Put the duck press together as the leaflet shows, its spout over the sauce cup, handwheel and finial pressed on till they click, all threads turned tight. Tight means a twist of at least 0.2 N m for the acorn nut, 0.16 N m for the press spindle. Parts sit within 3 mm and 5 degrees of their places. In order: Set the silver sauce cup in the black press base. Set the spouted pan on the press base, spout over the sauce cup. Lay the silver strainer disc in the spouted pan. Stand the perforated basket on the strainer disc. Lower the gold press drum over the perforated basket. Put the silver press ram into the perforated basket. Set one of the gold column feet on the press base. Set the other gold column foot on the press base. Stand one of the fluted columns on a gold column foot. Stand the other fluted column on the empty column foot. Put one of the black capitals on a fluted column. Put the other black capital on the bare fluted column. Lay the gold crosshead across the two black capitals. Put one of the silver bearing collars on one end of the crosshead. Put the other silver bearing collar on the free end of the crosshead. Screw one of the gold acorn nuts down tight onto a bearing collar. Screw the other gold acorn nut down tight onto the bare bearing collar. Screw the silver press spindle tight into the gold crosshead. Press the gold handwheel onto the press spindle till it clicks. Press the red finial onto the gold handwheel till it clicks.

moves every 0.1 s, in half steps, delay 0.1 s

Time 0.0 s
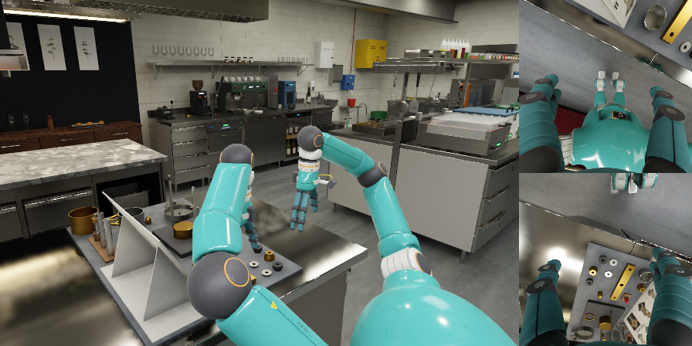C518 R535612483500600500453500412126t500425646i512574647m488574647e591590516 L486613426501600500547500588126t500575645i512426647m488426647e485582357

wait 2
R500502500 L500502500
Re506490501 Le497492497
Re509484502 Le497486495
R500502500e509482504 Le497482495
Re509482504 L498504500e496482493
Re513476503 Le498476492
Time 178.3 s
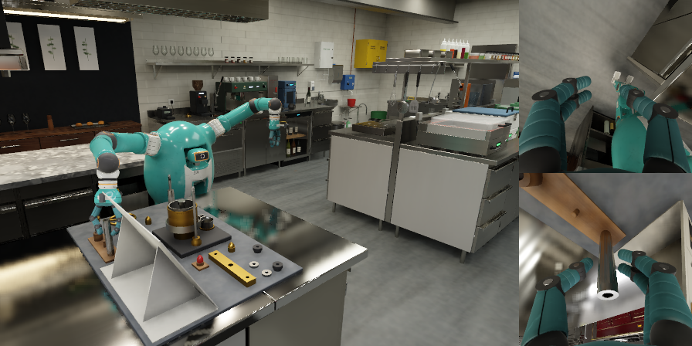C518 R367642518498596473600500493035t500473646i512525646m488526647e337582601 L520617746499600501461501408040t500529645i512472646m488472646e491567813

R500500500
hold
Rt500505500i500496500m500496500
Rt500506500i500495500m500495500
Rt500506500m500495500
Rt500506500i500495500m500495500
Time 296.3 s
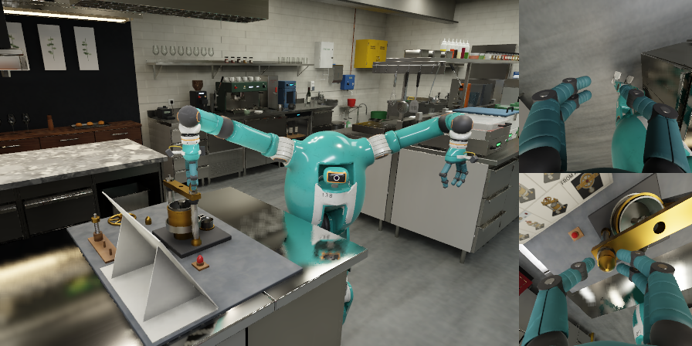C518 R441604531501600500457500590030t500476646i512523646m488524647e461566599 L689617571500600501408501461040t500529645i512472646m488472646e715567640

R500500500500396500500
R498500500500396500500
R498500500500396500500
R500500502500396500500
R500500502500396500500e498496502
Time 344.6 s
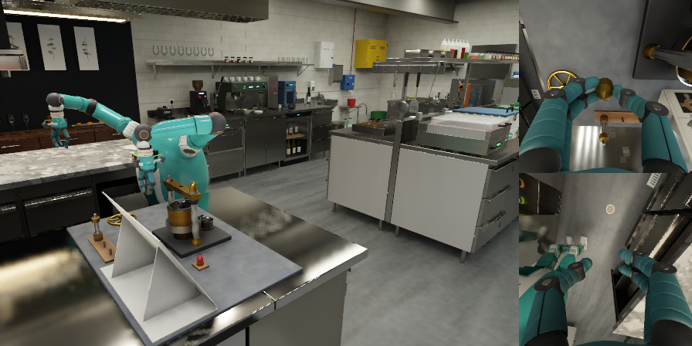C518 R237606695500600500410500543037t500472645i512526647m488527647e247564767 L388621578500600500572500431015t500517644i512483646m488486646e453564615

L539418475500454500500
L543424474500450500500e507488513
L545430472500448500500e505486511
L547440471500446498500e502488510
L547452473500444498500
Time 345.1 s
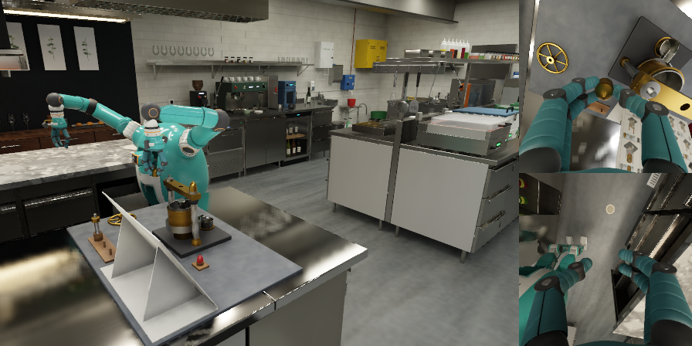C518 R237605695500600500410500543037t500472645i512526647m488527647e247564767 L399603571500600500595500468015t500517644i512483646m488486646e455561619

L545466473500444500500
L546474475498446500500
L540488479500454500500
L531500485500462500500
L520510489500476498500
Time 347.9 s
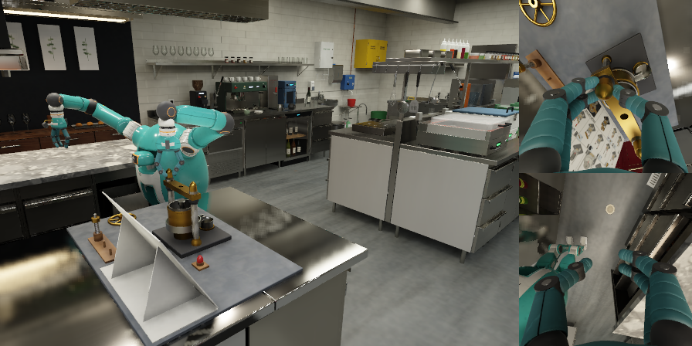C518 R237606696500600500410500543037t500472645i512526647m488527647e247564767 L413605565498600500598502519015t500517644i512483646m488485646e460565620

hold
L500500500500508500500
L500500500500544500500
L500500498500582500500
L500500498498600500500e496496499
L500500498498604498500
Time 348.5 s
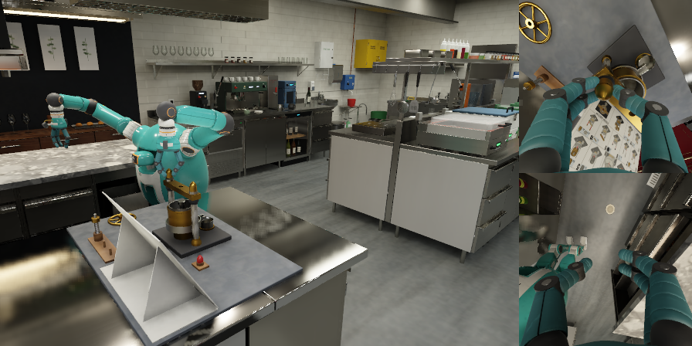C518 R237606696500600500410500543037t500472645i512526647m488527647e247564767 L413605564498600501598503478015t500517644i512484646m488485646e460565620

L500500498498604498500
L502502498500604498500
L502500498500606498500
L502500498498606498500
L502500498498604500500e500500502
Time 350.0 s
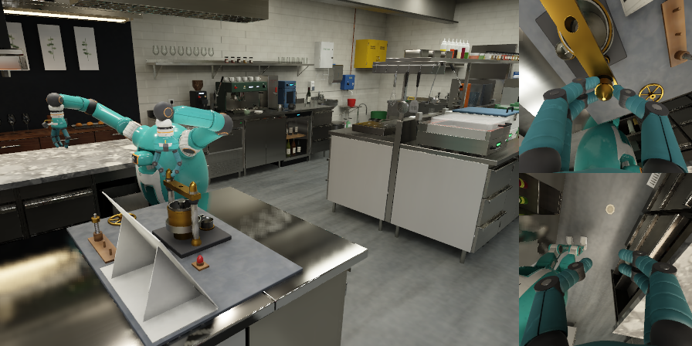C518 R237606696500600500410500543037t500472645i512526647m488527647e247564767 L412605565501600501400501502015t500517644i512484646m488485646e459567618

L502502498500604500500
L502502498500604502500
L502500498500604502500
L502500498498604502500
L502502498498606500500
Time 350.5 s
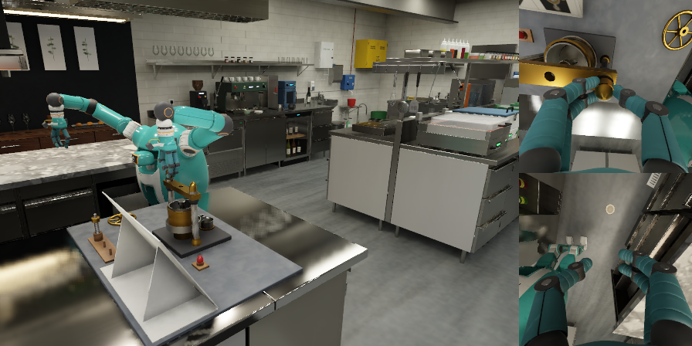C518 R237606696500600500410500543037t500472645i512526647m488527647e247564767 L412605565500600501453499589015t500517644i512484646m488486646e459567618

L502502498500606500500e500500502
L502500498500604500500
L502500498500604500500
L502502498500598500500
L502502498500562500500
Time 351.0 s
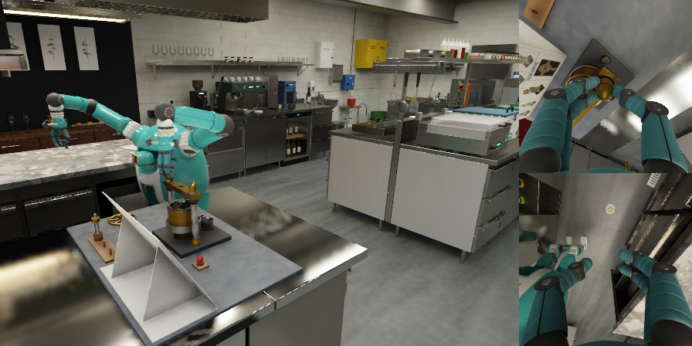C518 R237606696500600500410500543037t500472645i512526647m488527647e247564767 L413605565500600500538499592015t500517644i512484646m488486646e460568618

hold
L500500498
L500500498500500500500
L500502498t500482492i500516494m500515494
Lt500494498i500505498m500505498
Lt500501500i500499500m500499500
Lt500502500i500498500m500498500
Lt500502500i500497500m500496500
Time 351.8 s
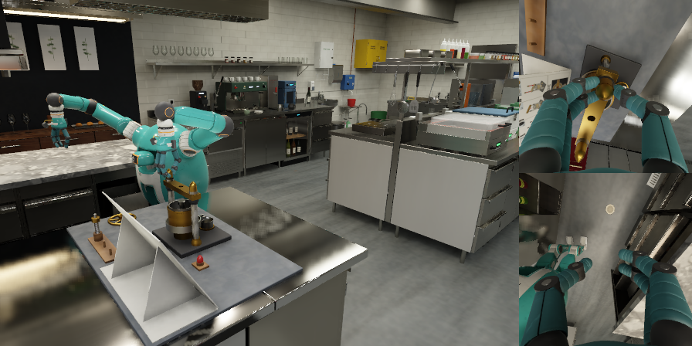C518 R237606696500600500410500543037t500472645i512526647m488527647e247564767 L413605565500600500555500584018t500519645i512483646m488485646e460568618

Lt500503500i500496500m500496500
Lt500505500i500494500m500493500
Lt500505500i500496500
Lt500502500
hold
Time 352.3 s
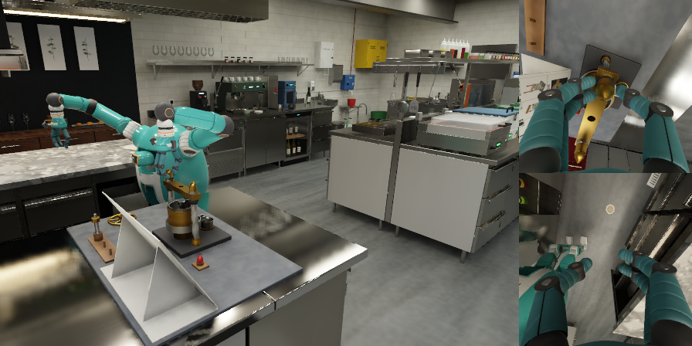C518 R237606695500600500410500543037t500472645i512526647m488527647e247564767 L413605565500600500554500584030t500525645i512477646m488478646e460568618

L500500500500492500500
L500500500500458500500
L498498500500420500500e499494504
L498498500500400500500
L498498500500396500500
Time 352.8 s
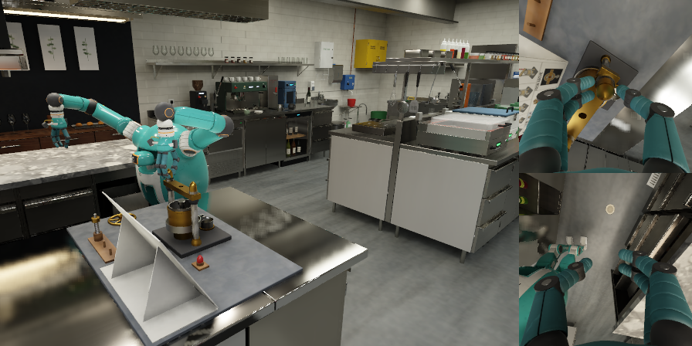C518 R237606695500600500410500543037t500472645i512526647m488527647e247564767 L412605565500600500517500599031t500524645i512477646m488477646e459567619

L500502500502396500500
L500500498500396502500
L498500498500396500500e497494503
L500498500500396500500
L500498498500396500500
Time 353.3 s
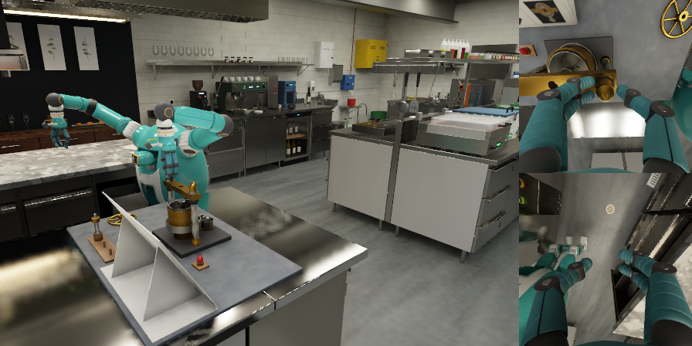C518 R237606695500600500410500543037t500472645i512526647m488527647e247564767 L412605565500600501428500569031t500524645i512477646m488477646e459566619

L500500498500396500500
L500500498500396500500
L502500498500396500500e497492503
L502498498500396500500
L500498500500396500500
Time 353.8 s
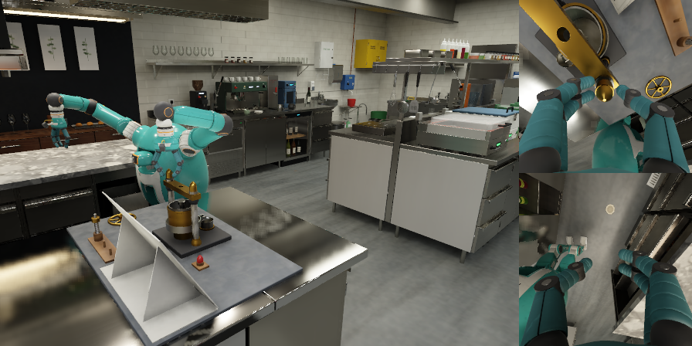C518 R237606695500600500410500543037t500472645i512526647m488527647e247564767 L412605564500600501402500479031t500524645i512477646m488477646e459566619

L502500500500396500500
L504500499500398500500
L502500500500398502500
L502500502500396502500e501494504
L502500502502396500500
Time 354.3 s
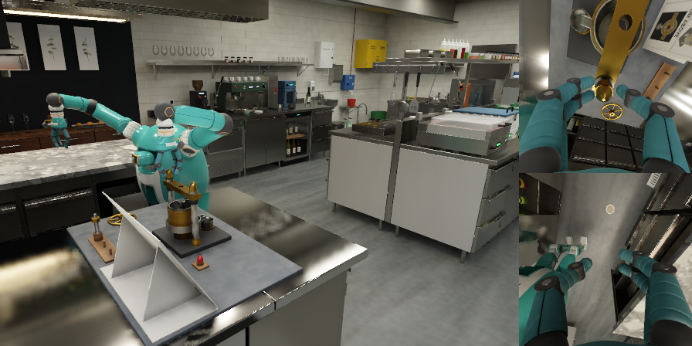C518 R237606695500600500410500543037t500472645i512526647m488527647e247564767 L413605564500600500461500408031t500524645i512477646m488477646e459566619

L500500502502396500500
L500502502502396500500
L500500502500396500500
L500500502500396500500
L500500502500396500500
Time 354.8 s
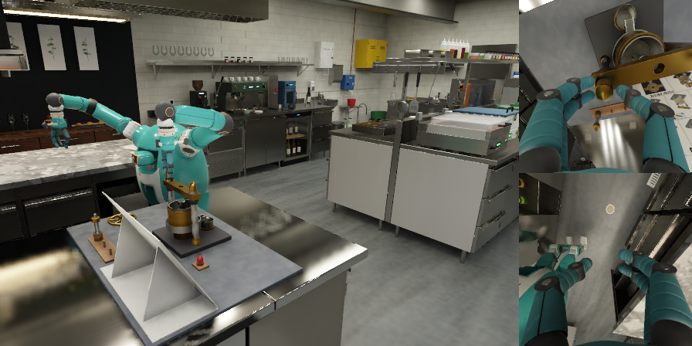C518 R237606695500600500410500543037t500472645i512526647m488527647e247564767 L413605565500600501554501416031t500524645i512477646m488477646e459565619

L500500502500396500500e499492506
L500500502500396500500
L498498502500396500500
L498500502502396500500
L498500500502398500500
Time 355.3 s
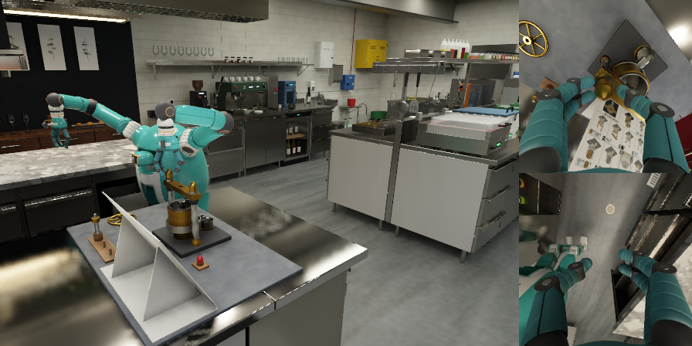C518 R237606696500600500410500543037t500472645i512526647m488527647e247564767 L413605565500600500600500498031t500524645i512477646m488477646e459564620

L498500500500404500500
L500500500500438500500
hold
L500500500
hold
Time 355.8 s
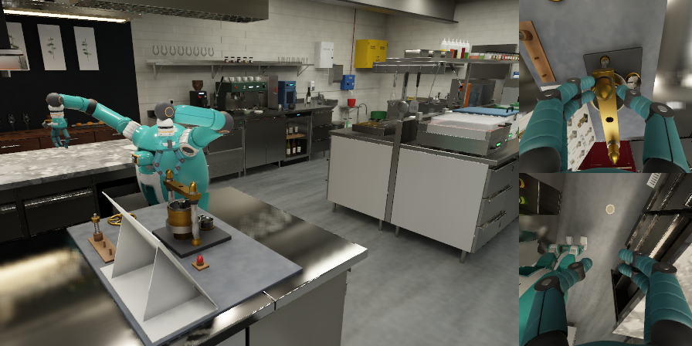C518 R237606695500600500410500543037t500472645i512526647m488527647e247564767 L413605565500600501586499551031t500524645i512477646m488477646e459565620

Lt500497500i500504500m500503500
Lt500496500m500504500
Li500505500m500504500
Lt500496500i500505500m500504500
Lt500496500i500505500m500504500
Li500505500m500504500
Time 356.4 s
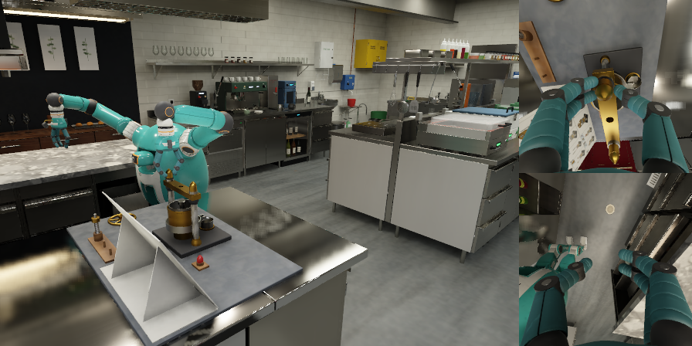C518 R237606695500600500410500543037t500472645i512526647m488527647e247564767 L413605565500600501586499551020t500519646i512483647m488482647e459565620

Lt500499500i500501500m500501500
Lt500491496i500507497m500507497
Lt500481492i500514494m500514495
Lt500475487i500520491m500519492
Lt500476488
Lt500476488m500520492
L500498498500506500500
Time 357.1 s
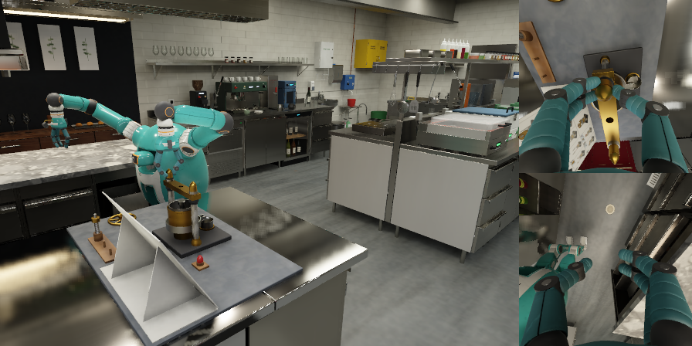C518 R237606696500600500410500543037t500472645i512526647m488527647e247564767 L413605565500600501586499551016t500517644i512485646m488483646e459565620

L502498498500542500500
L502500498498582500500e500498502
L502500498498602500500
L502498498500606500500
L502500498500604500500
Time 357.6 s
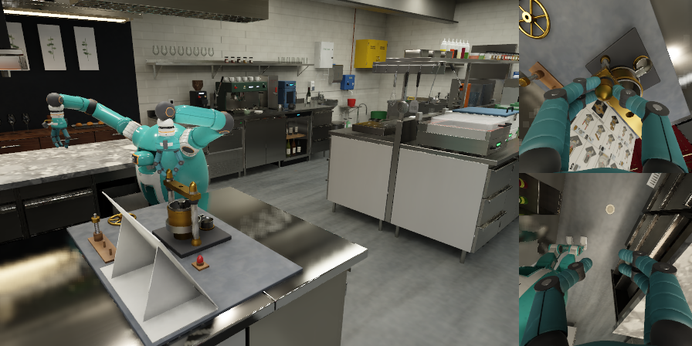C518 R237606696500600500410500543037t500472645i512526647m488527647e247564767 L413605565500600500599500484016t500517644i512485646m488483646e460565620

L502500498500604500500
L502498498500604498500
L499500496500604498500e497494503
L499500496498604500500
L500498498498604500500
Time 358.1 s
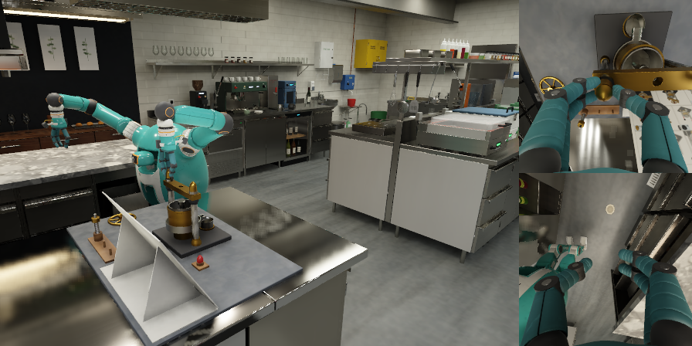C518 R237605696500600500410500543037t500472645i512526647m488527647e247564767 L413605564500600501542501409016t500517644i512485646m488483646e459565620

L500500498500604500500
L500500498500604500500
L500500498500604500500
L498500498498604500500
L498500498498604500500e498498500
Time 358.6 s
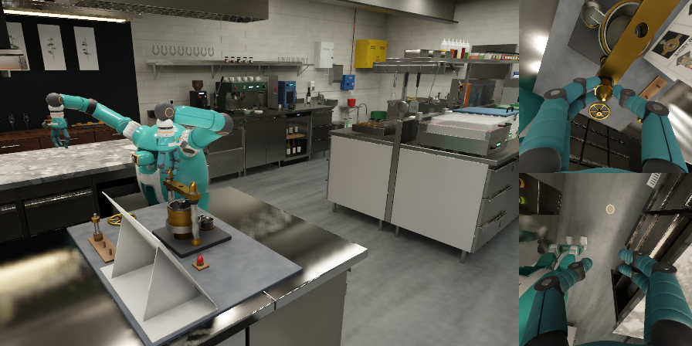C518 R237606696500600500410500543037t500472645i512526647m488527647e247564767 L413605564500600501449501414016t500517644i512485646m488483646e459566619

L498498498498604500500
L498498500500604500500
L500500500500604500500
L500500500498604500500
L500500500498604500500e500498502
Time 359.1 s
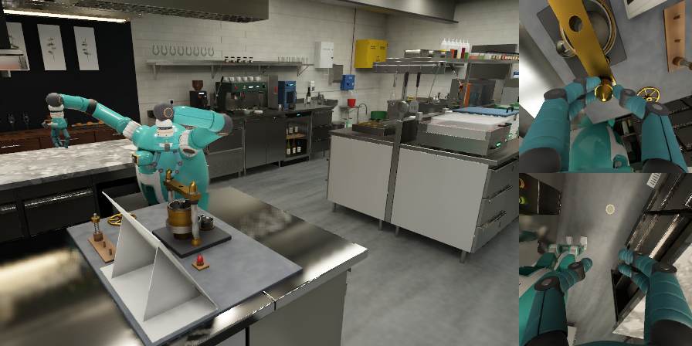C518 R237606696500600500410500543037t500472645i512526647m488527647e247564767 L412605564500600501400500504016t500517644i512485646m488483646e459567618

L500500500500604500500
L500500500500604500500
L500500502500604500500
L500500502500604500500
L502500502500604500500e501498504
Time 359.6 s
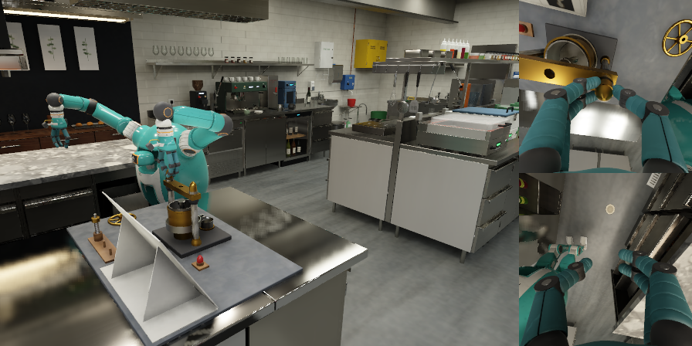C518 R237606695500600500410500543037t500472645i512526647m488527647e247564767 L412605565501600501439500579016t500517644i512485646m488483646e459567618

L502500502500604500500
L502500502500604502500
L502500500500604502500
L502500500500604500500
L502500500500598500500
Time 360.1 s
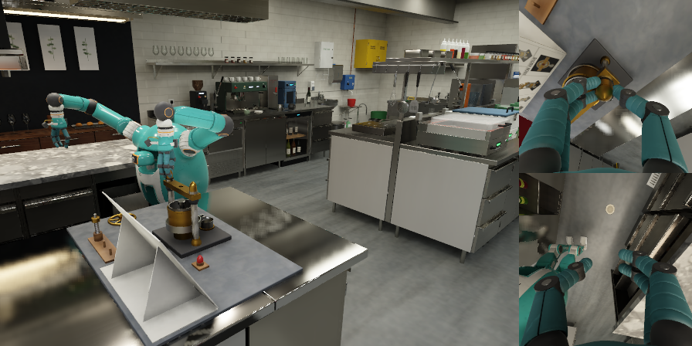C518 R237606696500600500410500543037t500472645i512526647m488527647e247564767 L412605565500600501531499595016t500517644i512485646m488483646e460568618

L502500500500562500500
L502500500500522500500
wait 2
Lt500488496i500509497m500510497
Lt500501500i500501500m500501500
Lt500501500i500499500m500499500
Lt500502500i500497500m500497500
L500500500t500503500i500496500m500496500
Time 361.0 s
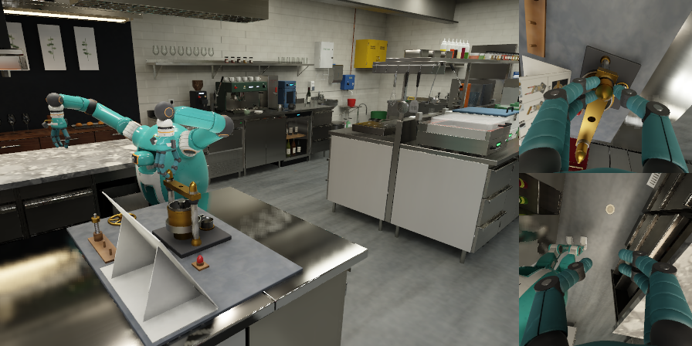C518 R237606695500600500410500543037t500472645i512526647m488527647e247564767 L412605565500600501555499583020t500519645i512483646m488481646e460568618

hold
hold
Lt500502500i500497500
Li500497500m500499500
Lt500502500i500497500m500499500
L500500500500478500500
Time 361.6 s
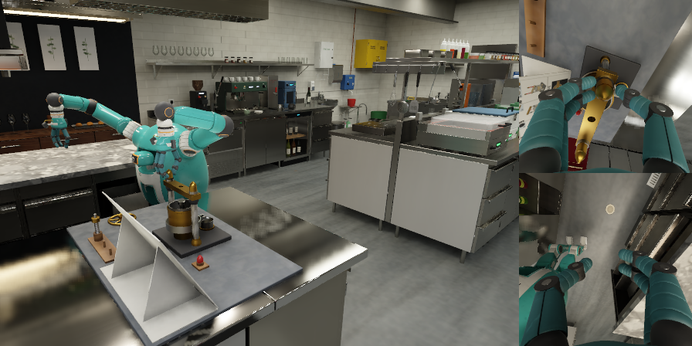C518 R237606695500600500410500543037t500472645i512526647m488527647e247564767 L412605565500600501555499583028t500523645i512478646m488478647e460568618

L500500498500436500500m500499500e497492503
L498500498500406500500
L498500498500398500500
L500502498500396500500
L500500498500396500500
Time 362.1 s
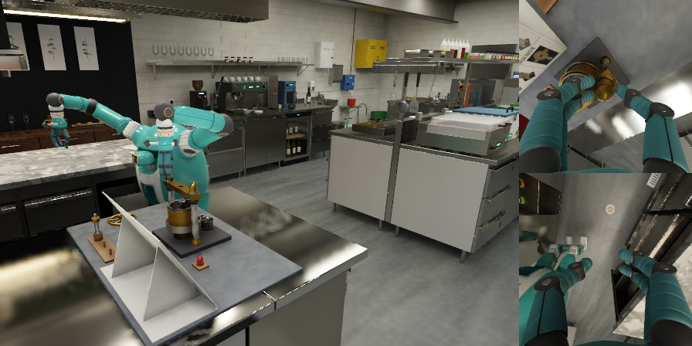C518 R237606695500600500410500543037t500472645i512526647m488527647e247564767 L412605565500600500479500598030t500524645i512477646m488477647e459567618

L500500498500396500500
L500500498500396500500e498496502
L502500498500396500500
L502498498500396500500
L502500498500396500500
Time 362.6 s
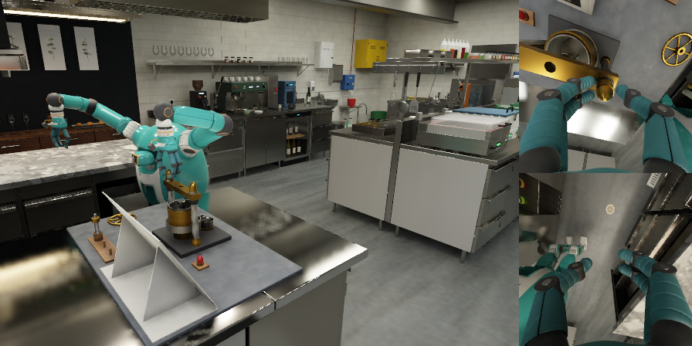C518 R237606696500600500410500543037t500472645i512526647m488527647e247564767 L412605564500600500407500538030t500524645i512477646m488477647e459567618

L500500500500396500500e498496502
L502500500500396502500
L502498500500396502500
L502500500502396500500
L502500500502396500500e498496502
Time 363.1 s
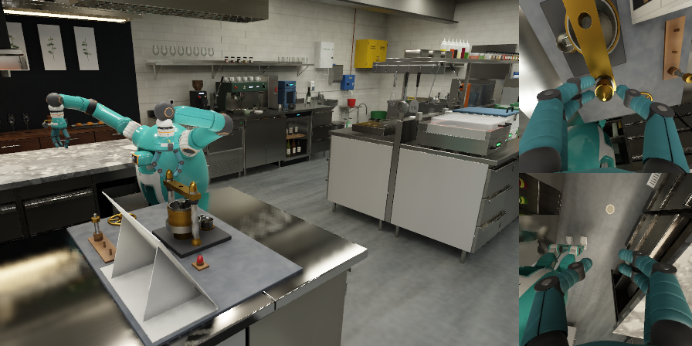C518 R237606696500600500410500543037t500472645i512526647m488527647e247564767 L412605564500600501422501437030t500524645i512477646m488477647e459566619

L502500500500396500500
L502500500500398500500
L502500502500396500500
L502500502500396500500e501494506
L500500502500396500500
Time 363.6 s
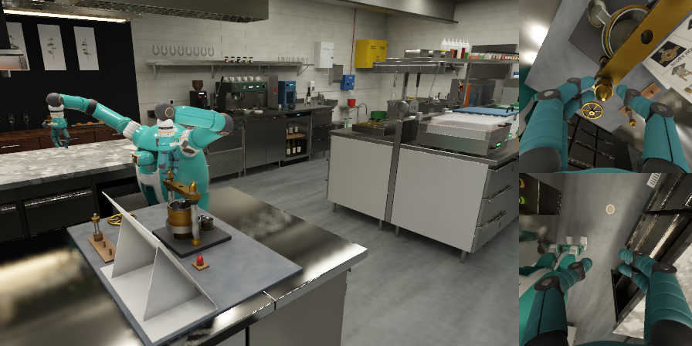C518 R237606695500600500410500543037t500472645i512526647m488527647e247564767 L413605564500600500498500400030t500524645i512477646m488477647e459566619

L498500502500396500500
L500502502502396500500
L502500502502396500500
L500500502500396500500
L500500502500396500500e501496504
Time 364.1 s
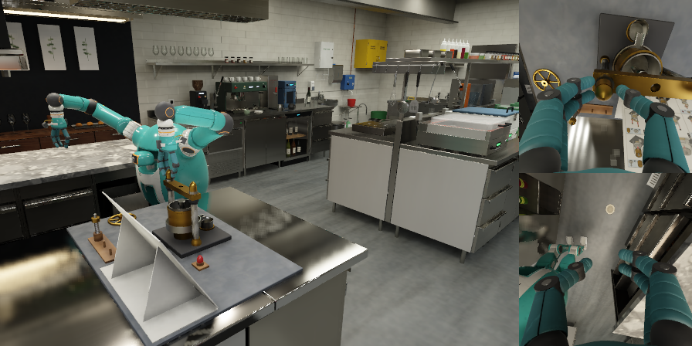C518 R237606695500600500410500543037t500472645i512526647m488527647e247564767 L413605565500600500582500443030t500524645i512477646m488477647e459565620

L498500502500396502500
L498498502500396502500
L498500500500396500500
L498500500502396500500
L498500500502420500500e497492503
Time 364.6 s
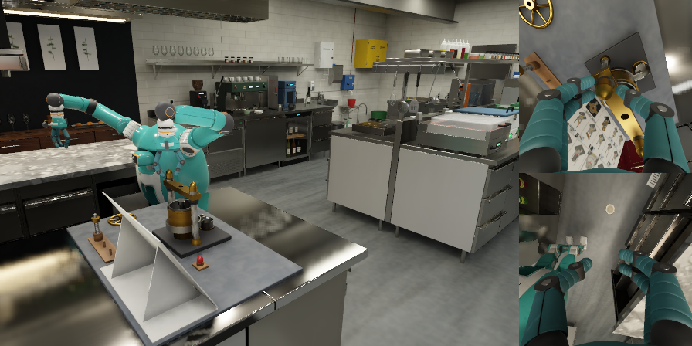C518 R237606695500600500410500543037t500472645i512526647m488527647e247564767 L413605565500600500594500535030t500524645i512477646m488477647e459565620

L500500500500462500500
L500500500498490500500
hold
L500500500
Lt500496500i500505500m500505500
hold
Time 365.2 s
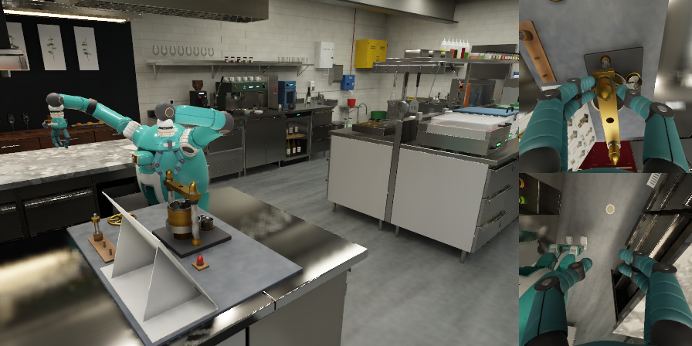C518 R237606695500600500410500543037t500472645i512526647m488527647e247564767 L413605565500600500586500551030t500524645i512477646m488477647e460564620

Lm500505500
Lt500496501i500505500m500505500
Lt500496501i500505500m500505500
Lt500496500m500501500
Lt500499500i500501500m500501500
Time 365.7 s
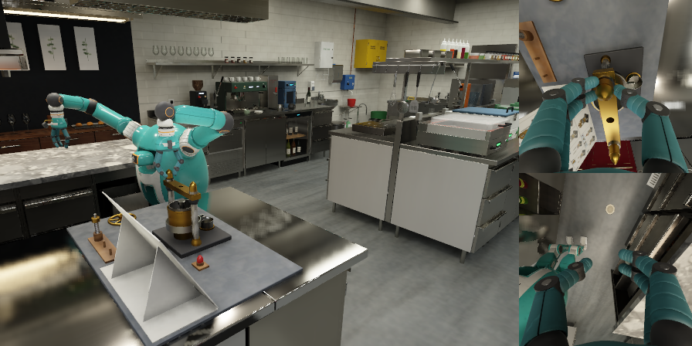C518 R237606695500600500410500543037t500472645i512526647m488527647e247564767 L412605565500600500586500551019t500519646i512484647m488482647e460564620

Lt500489496i500507497m500509497
Lt500480491i500514494m500517493
Lt500477489i500517493m500519492
Lt500477489i500517493m500519492
Lm500518493
L500498500500522500500
L500500500500564500500
L502500500500594500500
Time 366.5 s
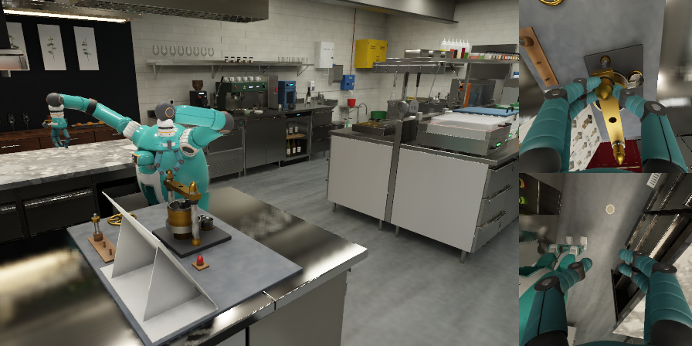C518 R237606695500600500410500543037t500472645i512526647m488527647e247564767 L413605565500600500595500531015t500517645i512486646m488484646e460565620

L502498498500604500500
L502500498500604498500
L502500498500604498500t500477489i500517493m500519492
L502500498500604500500t500475487i500519492m500521491e498498500
L502500498500604500500
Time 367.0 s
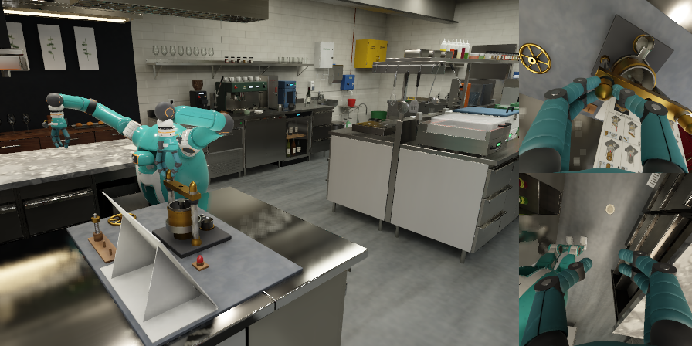C518 R237606695500600500410500543037t500472645i512526647m488527647e247564767 L413605565500600501579501439015t500516645i512485646m488484646e459565620

L502500498498604500500
L500500498500604500500
L500500498500604500500
L500500498498604500500e498498500
L500500498498604500500
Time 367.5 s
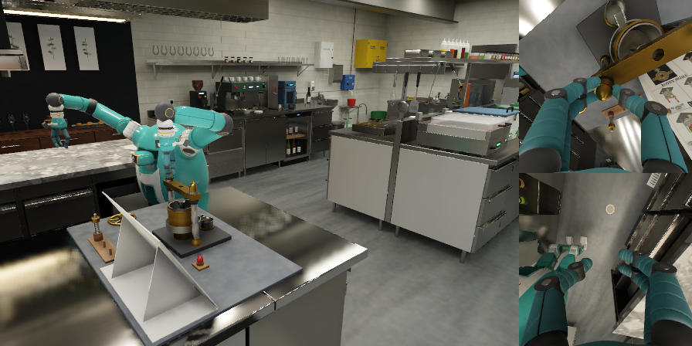C518 R237606695500600500410500543037t500472645i512526647m488527647e247564767 L413605564499600501485501401014t500516645i512485646m488484646e459566619

L500498498498604498500
L500500498500604498500
L500500498500604500500
L500498498498604500500e498496502
L500500498498604500500
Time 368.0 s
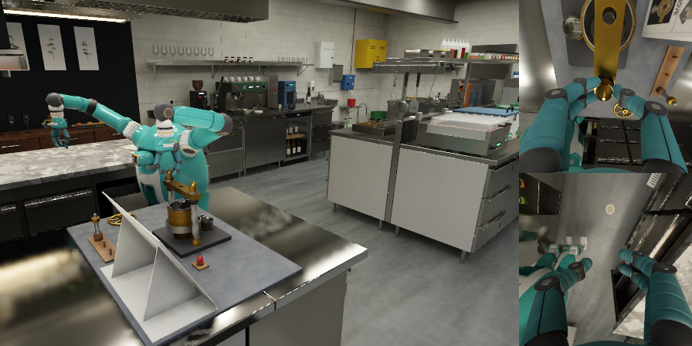C518 R237606696500600500410500543037t500472645i512526647m488527647e247564767 L412605564500600501414501448014t500516645i512486646m488484646e459566619

L500500498498604500500
L500498500500604500500
L500500500500604500500
L500500500500604502500
L500498500500604502500e500498502
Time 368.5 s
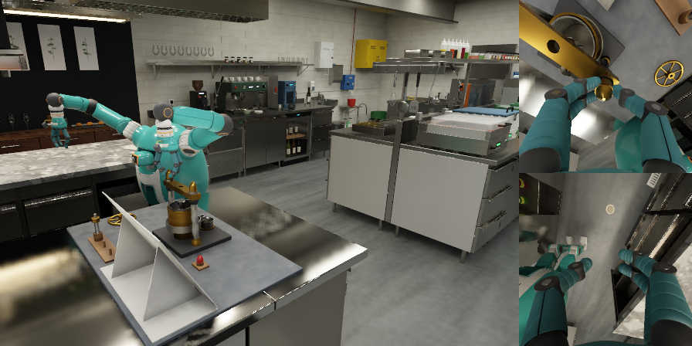C518 R237606696500600500410500543037t500472645i512526647m488527647e247564767 L412605565500600501409500542014t500516645i512486646m488484646e459567618

L500500500498604500500
L500500500498604500500
L500500500500604500500
L500500500500604500500
L502500500500604500500
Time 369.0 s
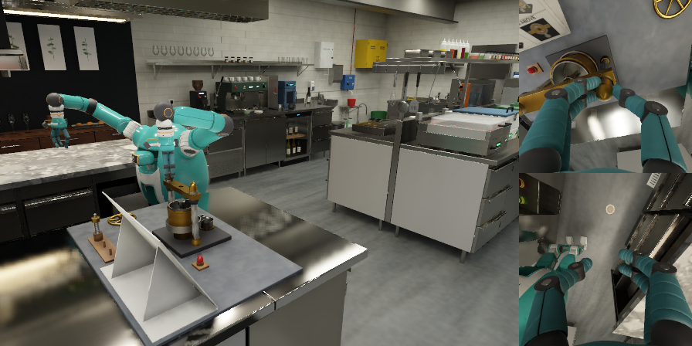C518 R237606696500600500410500543037t500472645i512526647m488527647e247564767 L412605565501600500483500599014t500516645i512486646m488484646e459567618

L502500500500604500500e500500502
L502500500500604500500
L500500500500582500500
L500500500500540500500
hold
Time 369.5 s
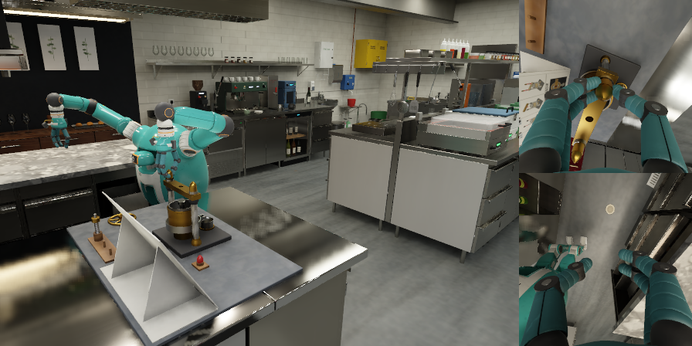C518 R237606696500600500410500543037t500472645i512526647m488527647e247564767 L412605565500600500555500583014t500516645i512486646m488484646e460568619

hold
Lt500481491i500514494m500516493
Lt500493497i500505498m500506498
Lt500501500i500499500m500499500
Lt500502500i500498500m500498500
Lt500503500i500497500m500497500
Lt500503500i500496500m500496500
Lt500506500i500493500m500495500
Lt500504500
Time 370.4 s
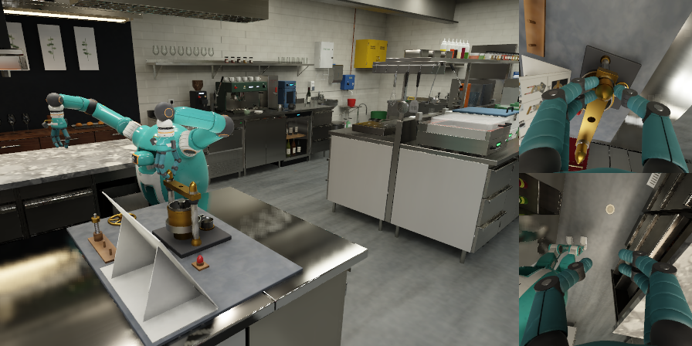C518 R237606695500600500410500543037t500472645i512526647m488527647e247564767 L412605565500600500555500583023t500521645i512482646m488480647e460568619

hold
hold
L500500500500494500500
L500500498500458500500
L498498498500418500500
